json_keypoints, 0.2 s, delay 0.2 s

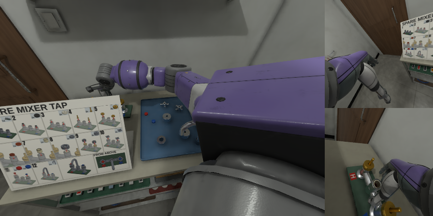R 640 -331 90, 1 0 -100, 96 -27 1, 65, tips 19 1 124, 18 98 125, 5 64 115, -10 40 66. L 401 291 320, 0 0 -100, -100 0 0, 96, tips 15 12 123, 21 -106 124, 4 -106 125, -13 -107 122. Base. Head -59 43. Camera 123 -72 483, 37 -64 -68, -86 -51 0
{"right": {"points": [639.2, -331.5, 209.7, 599.2, -319.6, 89.3, 681.4, -342.6, 90.0], "thumb": [18.5, 0.8, 124.0], "index": [18.2, 98.0, 124.9], "middle": [4.8, 64.3, 114.7], "ring": [-10.0, 40.1, 65.8]}, "left": {"points": [400.8, 291.2, 439.5, 343.1, 290.8, 319.4, 459.1, 290.9, 319.6], "thumb": [15.1, 12.0, 123.1], "index": [21.1, -105.7, 124.2], "middle": [4.0, -106.2, 125.3], "ring": [-12.5, -106.9, 121.5]}, "base": [0.0, 0.0, 0.000], "head": [-1.038, 0.742]}

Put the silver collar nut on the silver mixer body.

{"right": {"points": [638.8, -331.6, 205.4, 583.2, -315.6, 85.3, 694.9, -347.0, 85.5], "thumb": [14.6, -12.0, 123.0], "index": [24.1, 105.7, 124.4], "middle": [6.5, 107.0, 125.1], "ring": [-9.8, 40.4, 65.5]}, "left": {"points": [401.3, 291.3, 439.4, 343.5, 290.9, 319.3, 459.5, 290.9, 319.5]}, "head": [-1.037, 0.742]}
